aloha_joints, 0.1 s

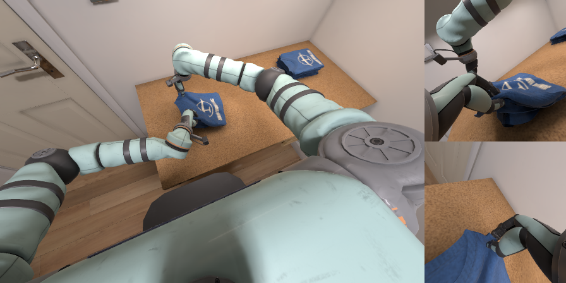R joints 64 30 -56 73 76 -86 63, 576 -93 890, -24 -5 -97, 94 22 -25, 0, tips 14 35 103, 19 47 105, 8 47 105. L joints 61 22 -87 107 13 -83 131, 424 -102 892, 32 -39 -86, -89 19 -42, 1, tips 16 -35 104, 20 -49 106, 3 -47 106. Torso joints 291. Base. Camera 93 -26 1397, 38 -18 -91, -38 -92 3
[1.065, 0.389, -1.516, 1.865, 0.234, -1.440, 2.293, 0.01, 0.016, -0.035, 0.104, 0.020, -0.049, 0.106, 0.003, -0.047, 0.106, 1.114, 0.527, -0.970, 1.270, 1.320, -1.498, 1.098, 0.00, 0.014, 0.035, 0.103, 0.019, 0.047, 0.105, 0.008, 0.047, 0.105, 0.291, 0.000, 0.000, 0.000]

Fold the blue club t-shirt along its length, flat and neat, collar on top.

[1.036, 0.430, -1.538, 1.871, 0.187, -1.418, 2.298, 0.00, 0.015, -0.050, 0.097, 0.017, -0.033, 0.100, 0.004, -0.040, 0.102, 1.124, 0.454, -0.987, 1.183, 1.292, -1.471, 1.085, 0.00, 0.018, 0.066, 0.083, 0.016, 0.024, 0.092, 0.005, 0.035, 0.098, 0.290, 0.000, 0.000, 0.000]
